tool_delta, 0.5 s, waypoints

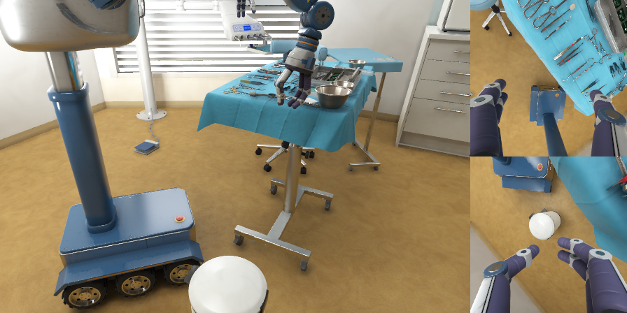R 154 286 835, -27 95 -16, 84 31 45, 28, tips 0 -23 146, 12 22 146, -12 22 146. L 53 91 1469, 13 98 -14, 34 -18 -92, 126, tips 0 75 145, 12 -74 147, -12 -74 147. Camera 1186, 0 49 87, 100 0 0

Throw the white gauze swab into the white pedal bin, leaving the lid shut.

R545562415478498473501t500501499i500500500m500500500 L502500500501499500500
